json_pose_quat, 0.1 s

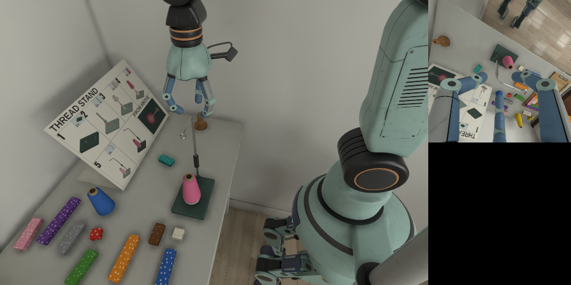R 393 45 349, -2 3 -100, -7 100 3, 50, tips 0 -33 147, 29 16 146, -28 16 146. Base. Camera 209 419 668, 23 -64 -73, -94 -33 -1
{"arm": {"position": [0.393, 0.045, 0.349], "rotation": [0.009, 0.035, -0.999, -0.013], "gripper": 0.050, "thumb": [0.000, -0.033, 0.147], "index": [0.029, 0.016, 0.146], "middle": [-0.028, 0.016, 0.146]}, "base": [0.000, 0.000, 0.000]}

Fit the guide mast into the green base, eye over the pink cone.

{"arm": {"position": [0.365, 0.043, 0.374], "rotation": [0.008, 0.035, -0.999, -0.007], "thumb": [0.000, -0.034, 0.146], "index": [0.029, 0.017, 0.146]}}
